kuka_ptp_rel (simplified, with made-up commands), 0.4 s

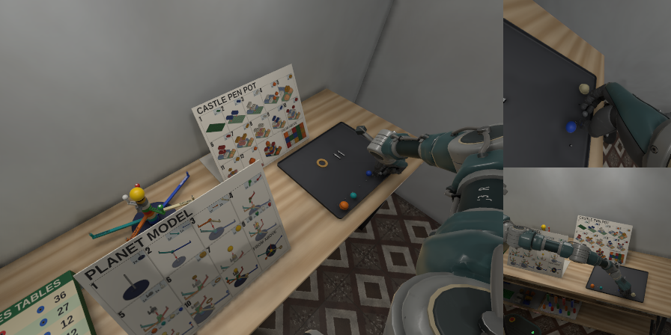R joints 69 68 -118 54 63 -44 102, 434 -683 21, -2 0 -100, 6 -100 -1, 16, tips 15 31 124, 24 62 125, 6 62 125, -10 40 66, -22 39 59. Torso joints 748. Base. Head -24 50. Camera 123 -38 705, 59 -26 -77, -41 -91 0

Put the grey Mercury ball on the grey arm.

PTP_REL {A1 -0.19, A2 -0.21, A3 0.07, A4 -0.50, A5 0.31, A6 0.19, A7 -0.31}
GRIP(3.7)
SET_thumb({thumb_x -0.2, thumb_y 6.7, thumb_z -0.5})
SET_index({index_x 0.1, index_y -5.3, index_z 0.1})
SET_middle({middle_x 0.0, middle_y -8.6, middle_z 0.2})
